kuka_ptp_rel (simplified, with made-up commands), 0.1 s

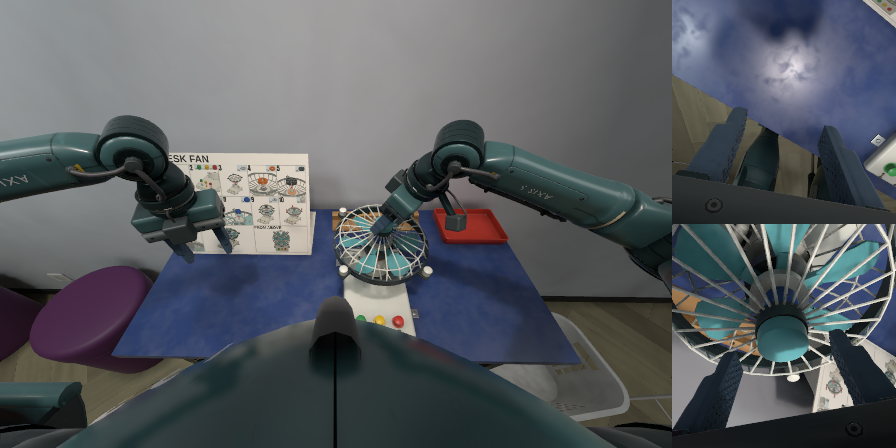R joints 70 45 -69 118 -107 82 20, 444 -111 1032, 25 28 -93, -75 66 0, 70. L joints 98 64 -97 127 -86 88 -98, 354 240 1039, -1 0 -100, 32 -95 -1, 57. Torso joints 462. Base. Head 0 48. Camera 108 0 1388, 67 0 -74, 0 -100 0

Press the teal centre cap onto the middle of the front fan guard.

R: PTP_REL {A1 1.43, A2 -0.23, A3 0.98, A4 -0.04, A5 1.66, A6 1.46, A7 0.21}
